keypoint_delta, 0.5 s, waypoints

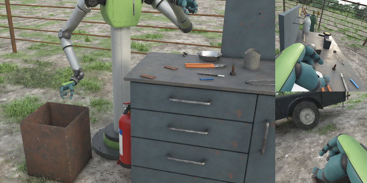R -471 781 1871, 18 63 -75, -90 -21 -39, 19, tips 15 23 124, 15 70 125, 7 43 74, -10 40 66, -21 39 59. L 320 228 1866, 6 58 -81, -98 20 7, 18, tips 15 -23 124, 15 -70 125, 7 -43 74, -10 -40 66, -21 -39 59. Camera 1409, 0 37 93, 100 0 0

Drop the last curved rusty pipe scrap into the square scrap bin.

R583406420580494565613496540t500500500i499500500m500500500l501500500 L500500500t500500500i499501500m500500500l500500500
